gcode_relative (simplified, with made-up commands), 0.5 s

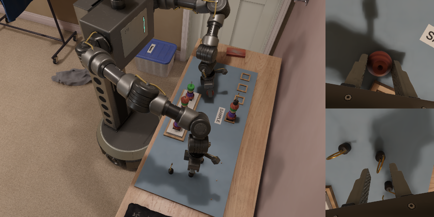R 675 -373 112, 0 1 -100, 35 -94 -1, 34. L 544 100 56, 19 9 -98, 42 -91 0, 42. Camera 825 -878 1236, -31 51 -81, 86 52 0

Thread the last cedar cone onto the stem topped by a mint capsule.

T2 G91 G1 X-29.9 Y-27.9 Z100.2 A0.0 B0.0 C0.0 S31.9
